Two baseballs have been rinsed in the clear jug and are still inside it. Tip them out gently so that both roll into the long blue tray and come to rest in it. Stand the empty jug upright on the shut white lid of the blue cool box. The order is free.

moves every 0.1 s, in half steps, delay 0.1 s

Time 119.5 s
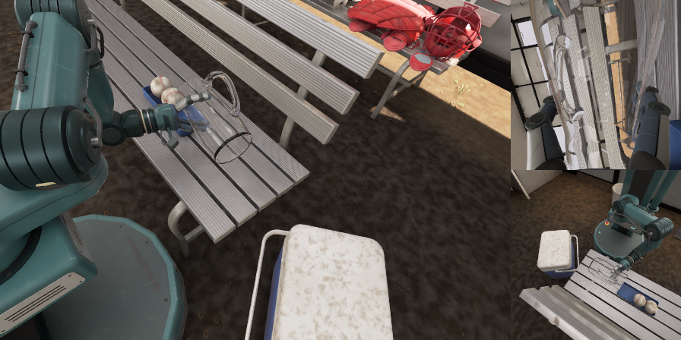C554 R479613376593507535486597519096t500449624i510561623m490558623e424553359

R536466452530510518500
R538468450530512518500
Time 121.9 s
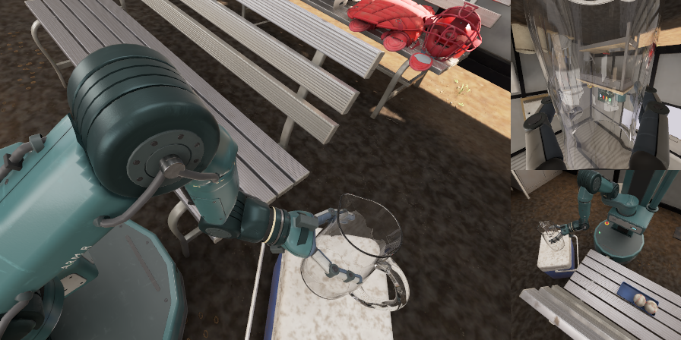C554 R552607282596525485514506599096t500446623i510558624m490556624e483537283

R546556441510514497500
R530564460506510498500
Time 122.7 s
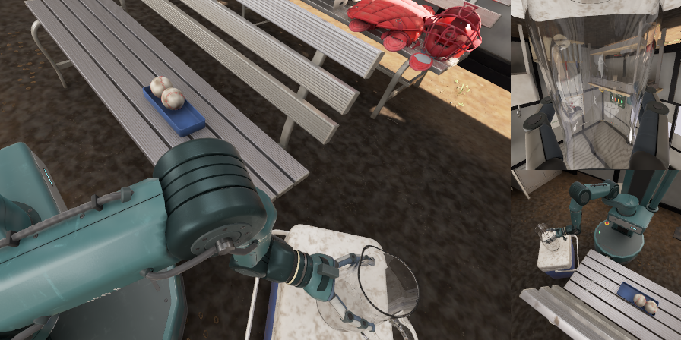C554 R560622272594525479522501598096t500446623i510558624m490556624e492552279

R498496501500500500500
hold
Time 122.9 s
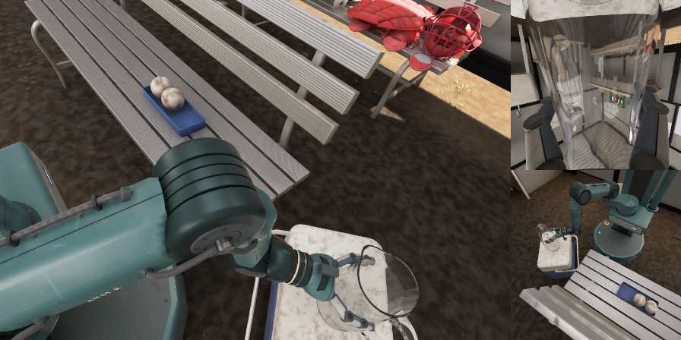C554 R560622272594526479522500598096t500446623i510558624m490556624e492552279

R498498501
R498502501
R498504501
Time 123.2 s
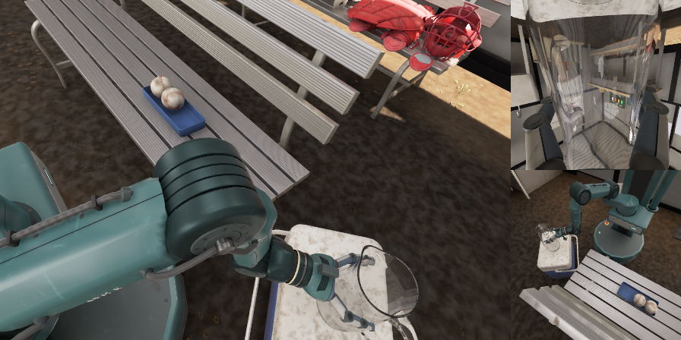C554 R560623272594526479522500598096t500446623i510558624m490556624e492553279

R498504501500500500500
R498504501
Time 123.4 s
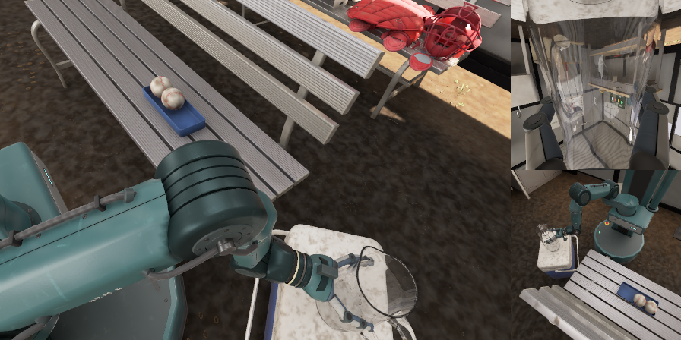C554 R560624272594526479522500598096t500446623i510558624m490556624e492554279

R498504501
R498506501
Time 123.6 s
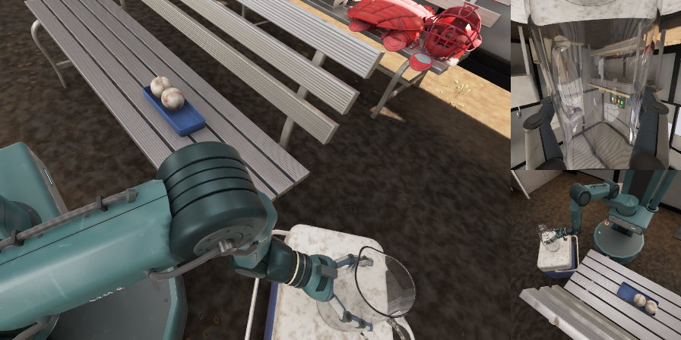C554 R560624272594526479522500598096t500446623i510558624m490556624e492554279

R498496501i500470504m500476503
hold
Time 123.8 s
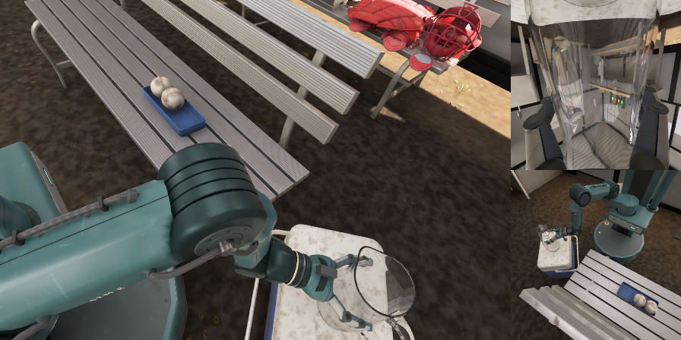C554 R560624272594526479522500598096t500446623i510558624m490556624e492554279

hold
hold
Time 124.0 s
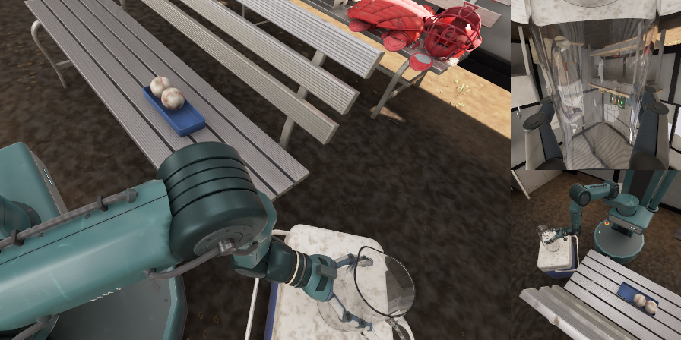C554 R560624272594526479522500598096t500446623i510558624m490556624e492554279

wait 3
R498496501
hold
hold
R498498501t500529501i500474504m500478503
Rt500513502i500488503m500490502
Rt500499500i500501500m500501500
Rt500499500i500502500m500502500
Rt500498500i500503499m500503500
Rt500497500i500503499m500504500
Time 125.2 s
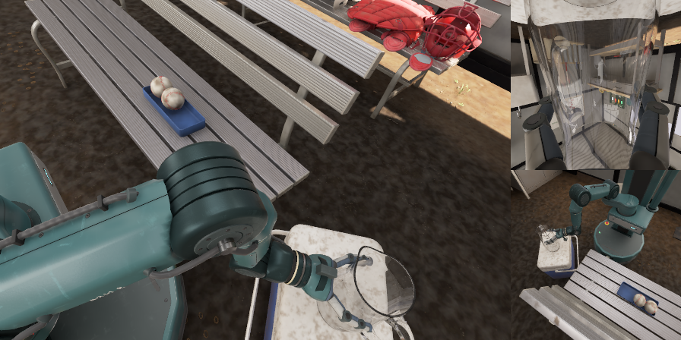C554 R560624272594526479522500598102t500443622i510561623m490558624e492554279

Rt500490498i500510495m500509496
Rt500482492i500518489m500517490
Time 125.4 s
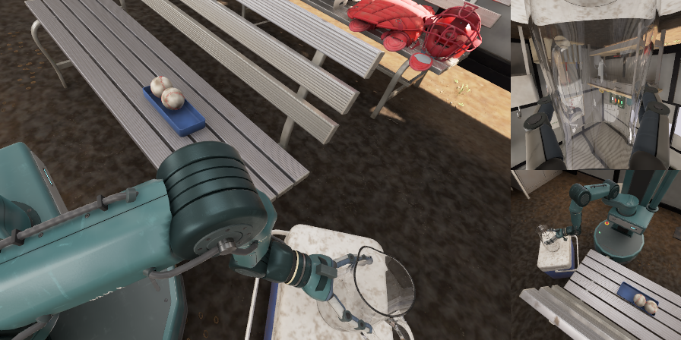C554 R560624272594526479522500598106t500436621i510566621m490564622e492554279

Rt500483491i500515491
Ri500507495m500510494
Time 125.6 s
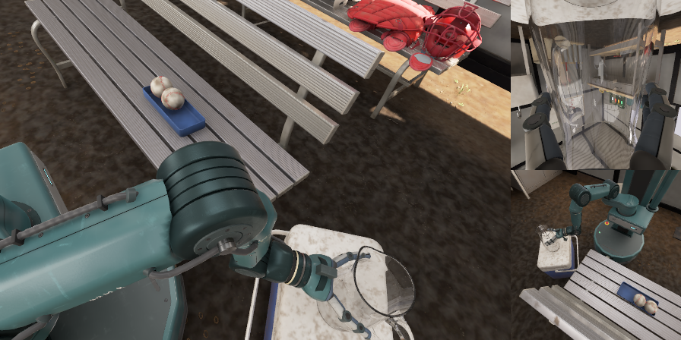C554 R560624272594526479522500598106t500427616i510575616m490573617e492554279

hold
hold
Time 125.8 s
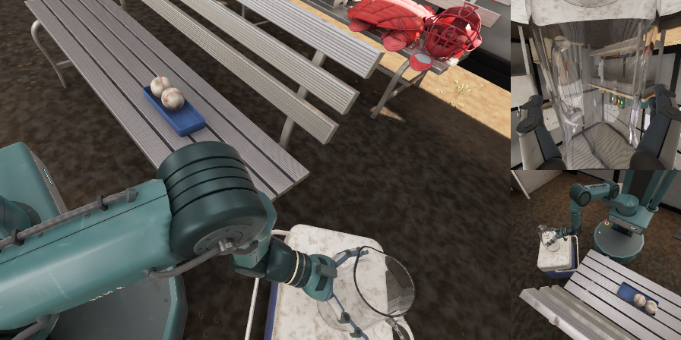C554 R560624272594526479522500598106t500423613i510576614m490576615e492554279

hold
R486494502
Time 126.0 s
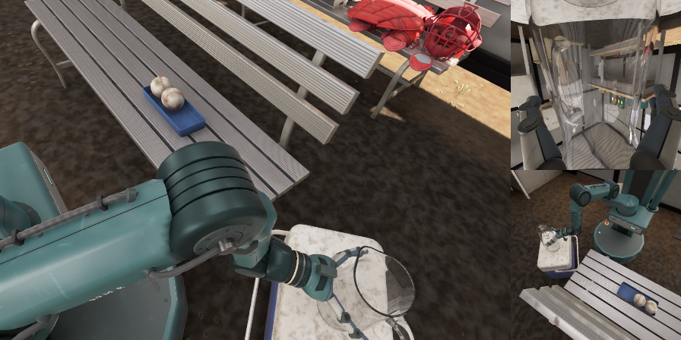C554 R560624272594526479522500598106t500422613i510576614m490577615e492554279

R466488505
R445478512
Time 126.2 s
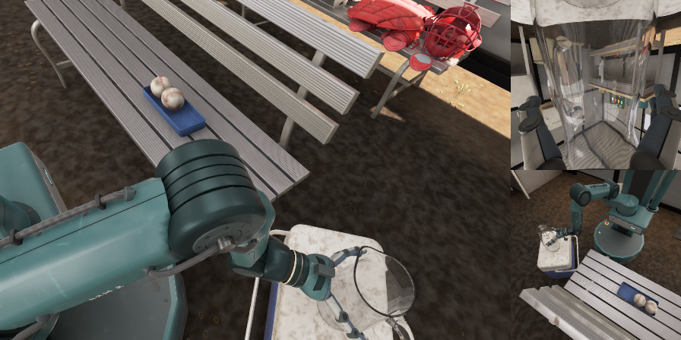C554 R556623273594526479522500598106t500422613i510576614m490577615e491552280

R430472516
R422466518
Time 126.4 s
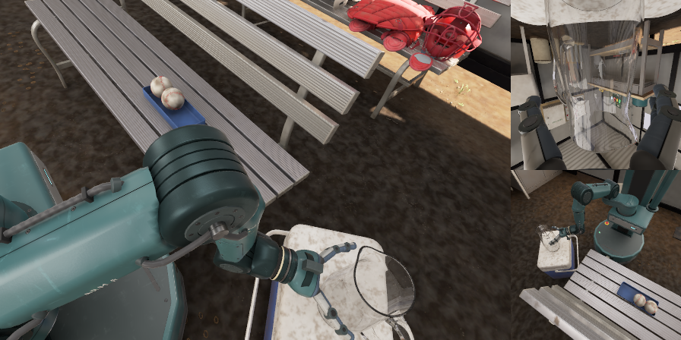C554 R549620275594526479522500598106t500422613i510576614m490577615e488549283

R421462516
R433462513
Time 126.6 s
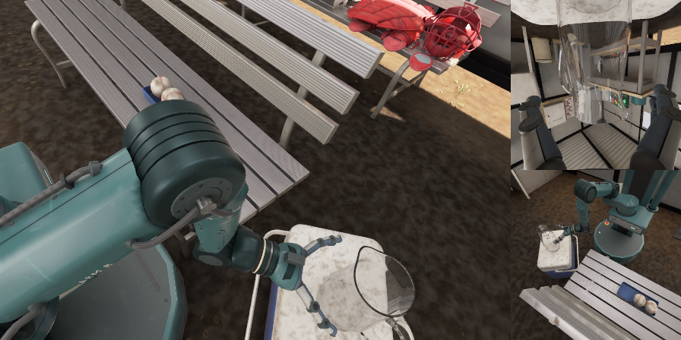C554 R541617276594526479522500598106t500422613i510576614m490577615e484545286

R449468510
R469478507
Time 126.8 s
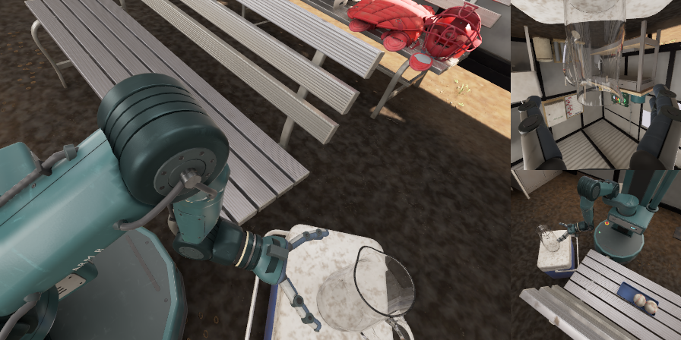C554 R535613277594526479522500598106t500422613i510576614m490577615e480541289

hold
hold
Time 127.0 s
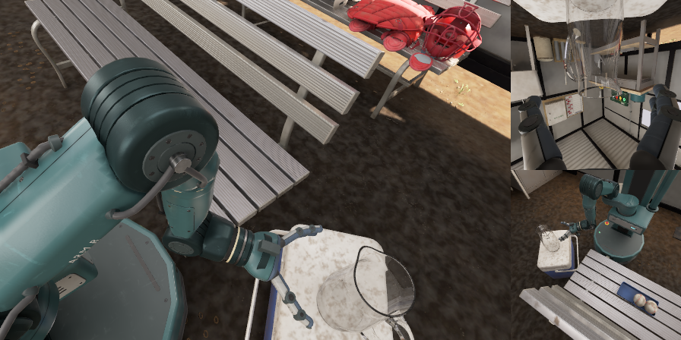C554 R533612278594526479522500598106t500422613i510576614m490577615e479540289

hold
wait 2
R499500502
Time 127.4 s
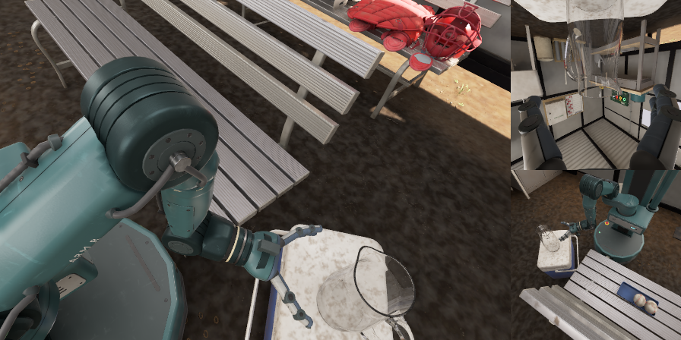C554 R534612278594526479522500598106t500422613i510576614m490577615e479540289

hold
R499500502
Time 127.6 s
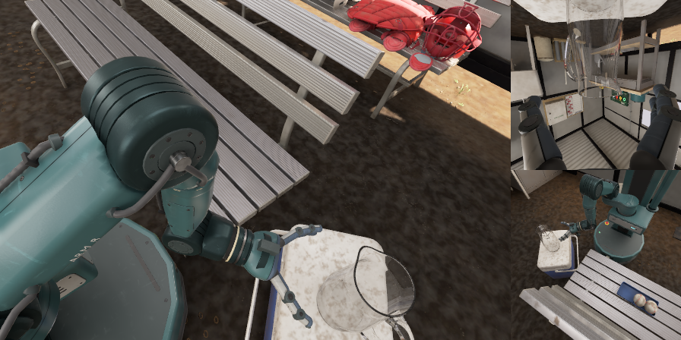C554 R534612278594526479522500598106t500422613i510576614m490577615e479540290

hold
hold
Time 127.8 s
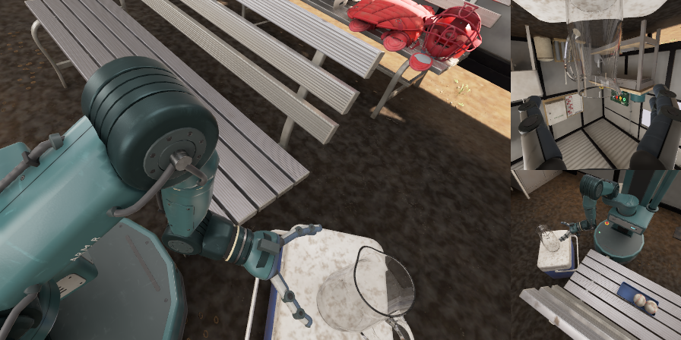C554 R534612278594526479522500598106t500422613i510576614m490577615e479540290

hold
hold
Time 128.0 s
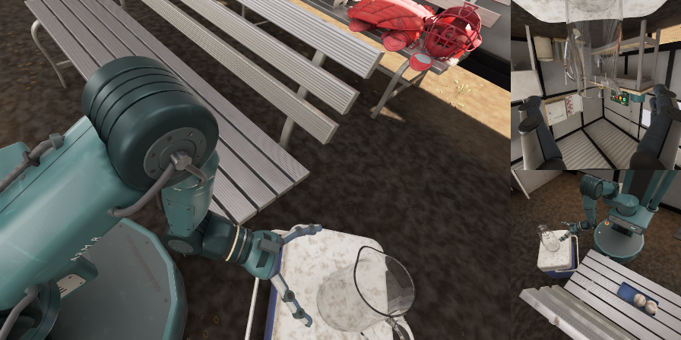C554 R534612278594526479522500598106t500422613i510576614m490577615e479540290

hold
hold
